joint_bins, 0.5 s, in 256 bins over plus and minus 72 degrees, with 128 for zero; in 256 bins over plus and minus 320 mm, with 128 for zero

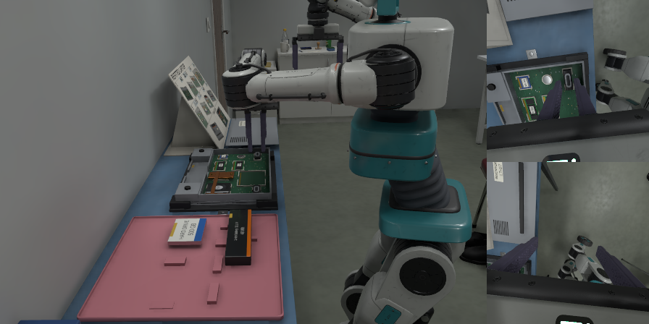R joints 140 86 -110 124 -69 112 -65, 299 -379 219, 0 0 -100, -96 -29 0, 128. L joints 84 -4 -85 77 83 -93 8, 425 -95 57, 0 0 -100, -95 -30 0, 27. Torso joints 354. Base. Camera 19 1152 503, 32 -88 -35, -94 -32 -4

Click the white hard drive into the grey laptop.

128 128 128 128 128 128 128 255 129 161 132 159 132 124 162 145 128 128 128 128
